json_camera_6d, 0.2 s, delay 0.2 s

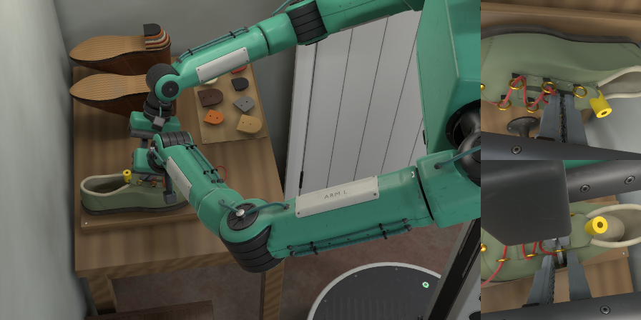R -225 8 1704, -25 88 39, -93 -11 -36, 15. L -219 34 1680, -37 28 88, -93 -11 -36, 4. Base. Camera 1450, 0 -63 -78
{"right": {"position": [-0.225, 0.008, 1.704], "rotation": [0.273, 0.456, -0.847, -0.928, -0.106, -0.356], "gripper": 0.015}, "left": {"position": [-0.219, 0.034, 1.680], "rotation": [0.004, 0.953, -0.302, -0.927, -0.109, -0.358], "gripper": 0.004}, "base": [0.000, 0.000, 0.000]}

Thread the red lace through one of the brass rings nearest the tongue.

{"right": {"position": [-0.223, -0.005, 1.703], "rotation": [0.308, 0.339, -0.889, -0.926, -0.107, -0.362], "gripper": 0.015}, "left": {"position": [-0.218, 0.032, 1.677], "rotation": [0.080, 0.875, -0.477, -0.927, -0.111, -0.359], "gripper": 0.000}, "base": [0.000, 0.000, 0.000]}
